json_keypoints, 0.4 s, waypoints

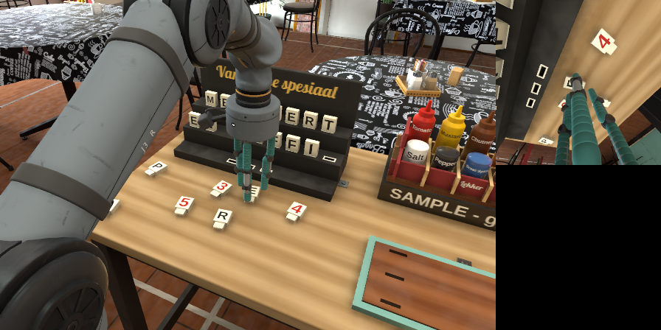R 684 -9 38, -1 1 -100, -32 -95 0, 44. Base. Camera 153 -252 511, 74 35 -58, 43 -90 1
{"arm": {"points": [684.9, -9.5, 157.9, 694.3, 21.2, 38.0, 673.7, -38.9, 37.8]}, "base": [0.0, 0.0, 0.000]}

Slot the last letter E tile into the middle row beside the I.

{"arm": {"points": [684.1, -9.0, 137.5, 693.9, 21.6, 17.6, 673.3, -38.5, 17.4]}}
